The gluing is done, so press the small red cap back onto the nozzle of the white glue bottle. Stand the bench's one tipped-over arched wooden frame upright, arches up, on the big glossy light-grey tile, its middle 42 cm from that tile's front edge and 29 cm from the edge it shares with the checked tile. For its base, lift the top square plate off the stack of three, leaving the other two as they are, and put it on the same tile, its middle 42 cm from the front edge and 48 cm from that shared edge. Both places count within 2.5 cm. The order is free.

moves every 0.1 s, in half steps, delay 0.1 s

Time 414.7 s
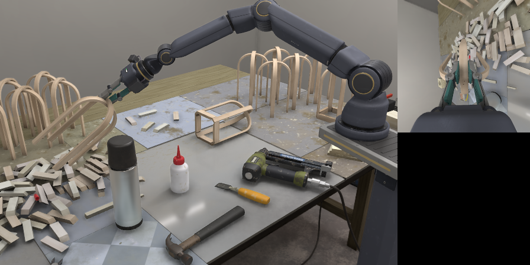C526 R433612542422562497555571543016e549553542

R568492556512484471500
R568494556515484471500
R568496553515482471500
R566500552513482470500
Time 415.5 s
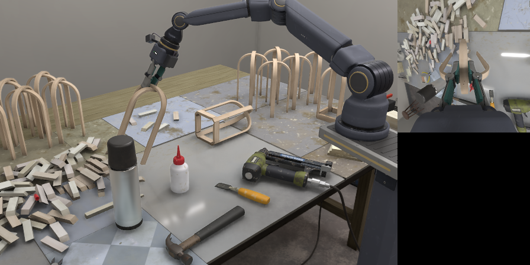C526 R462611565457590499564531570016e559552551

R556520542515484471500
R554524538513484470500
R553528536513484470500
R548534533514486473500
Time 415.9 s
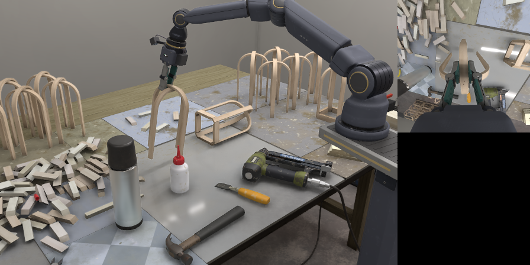C526 R474616574478597505559509580016e558553551

R533546523509492482500
R514554511505496491500
R505544504
R500528500501500498529
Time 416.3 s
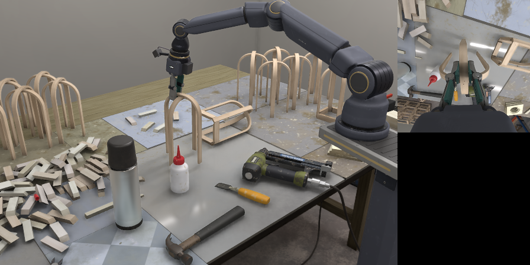C526 R479627577487599509556500583016e557557552

R500514500
hold
hold
hold
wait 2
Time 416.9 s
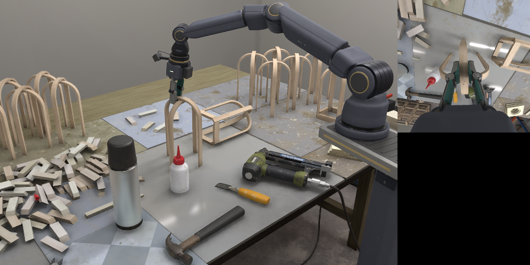C526 R479628577487599510556499583016e556558552

hold
hold
hold
hold
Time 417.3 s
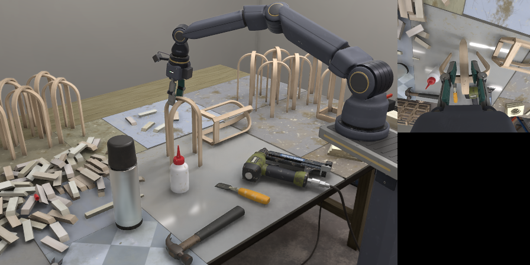C526 R479629577487599510556499583040e556558552

hold
hold
hold
R501478498
R504458498500500503500
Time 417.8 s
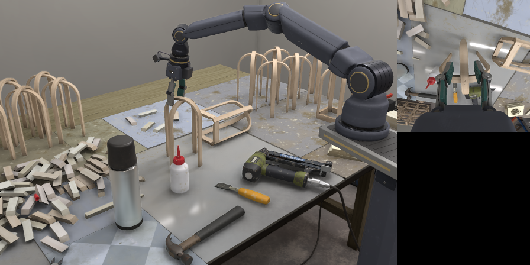C526 R479628577487599510556499583045e557557551

R519460489507500513500
R534476479516500522500
R542492472521500529500
R545504469521500529500
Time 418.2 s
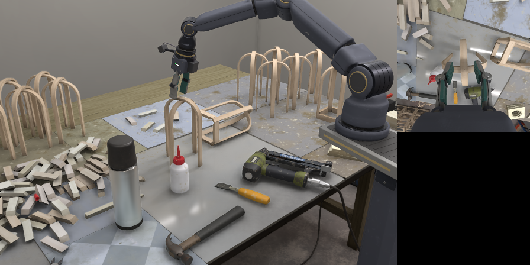C526 R482621574478596516556499583045e566546552

R546508467521500529500
R543508468519500530500
R538508471516498525500
R531508476511498519500e508470471
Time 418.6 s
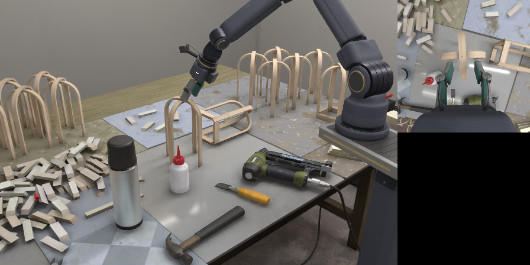C526 R493622567455583532556499583045e576526540

R526510480509500515500e524500511
R525514481511500519500e537524547
R528518481517500526500
R525520481521500532500
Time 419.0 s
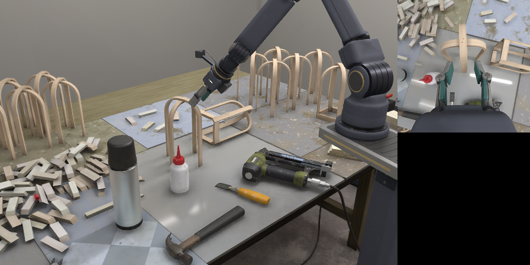C526 R499624564446575538556499583045e581527544

R518524484520500533500
R513530487521500532500
R511534489521500532500
R513536490521500532500
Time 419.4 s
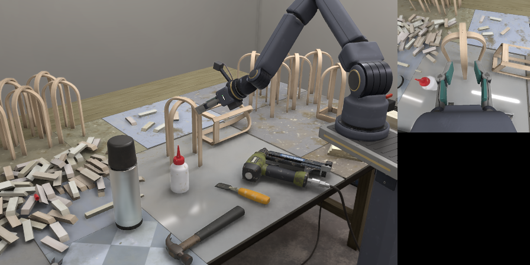C526 R504630560430553548557499583045e586544560

R515536491521500532500
R514532488521498529500
R513528490519500525500
R511522493514500521500
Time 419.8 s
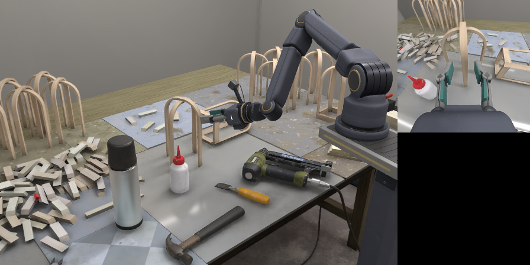C526 R507638558421528554556500583045e584568568

R507516495509500515500
R504510498507500508500
hold
hold
